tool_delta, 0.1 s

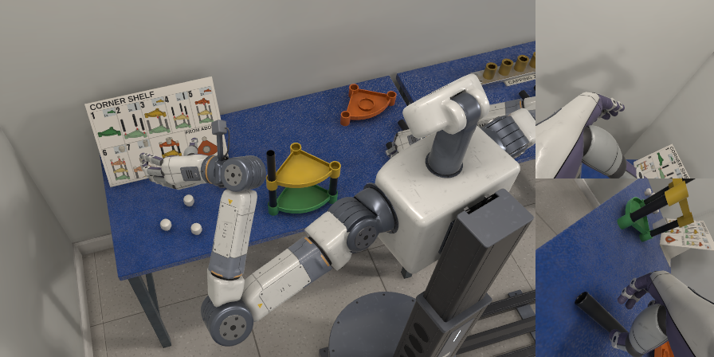R 397 1570 1220, -9 93 37, -97 0 -24, 39, tips 15 20 124, 24 73 126, 7 73 125, -10 40 66, -22 39 60. L -254 1015 814, -39 45 81, 91 3 42, 96, tips 15 12 123, 21 -106 124, 4 -106 125, -13 -107 122, -28 -104 102. Base. Camera 1632, -3 81 58, 100 3 0

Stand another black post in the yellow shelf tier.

R500500510500500500501t500500500i500501500m500500500r500500500l500500500
